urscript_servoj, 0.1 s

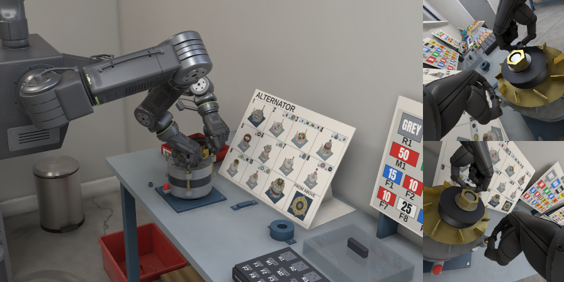R joints 106 12 -132 116 59 -76 143, 458 -70 128, 0 0 -100, 87 -49 0, 4, tips 15 27 90, 15 48 92, 6 38 53, -9 35 47, -18 35 43. L joints 70 18 -79 63 100 -62 -54, 575 -2 127, 0 0 -100, -1 100 0, 4, tips 14 -27 90, 15 -48 92, 5 -38 53, -9 -36 47, -18 -35 43. Torso joints 822. Base. Camera -136 -1307 795, 44 81 -39, 88 -48 0
servoj([1.8564, 0.2081, -2.3102, 2.0269, 1.0338, -1.3186, 2.4891]) # right
rq_move(243) # right
set_thumb([0.015, 0.027, 0.090]) # right
set_index([0.015, 0.048, 0.092]) # right
set_middle([0.006, 0.038, 0.053]) # right
set_ring([-0.009, 0.035, 0.047]) # right
set_little([-0.018, 0.035, 0.043]) # right
servoj([1.2263, 0.3078, -1.3725, 1.0972, 1.7453, -1.0738, -0.9452]) # left
rq_move(244) # left
set_thumb([0.014, -0.027, 0.090]) # left
set_index([0.015, -0.048, 0.092]) # left
set_middle([0.005, -0.038, 0.053]) # left
set_ring([-0.009, -0.036, 0.047]) # left
set_little([-0.018, -0.035, 0.043]) # left
set_torso([0.822])
set_base([0.000, 0.000, 0.0000])

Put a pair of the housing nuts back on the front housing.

servoj([1.8318, 0.2015, -2.3200, 2.0089, 1.0137, -1.3136, 2.4960]) # right
rq_move(255) # right
set_thumb([0.015, 0.033, 0.088]) # right
set_index([0.016, 0.041, 0.089]) # right
set_little([-0.018, 0.034, 0.043]) # right
servoj([1.2117, 0.3001, -1.3731, 1.0812, 1.7406, -1.0637, -0.9591]) # left
rq_move(255) # left
set_thumb([0.015, -0.034, 0.088]) # left
set_index([0.016, -0.041, 0.088]) # left
set_base([0.000, 0.000, 0.0005])
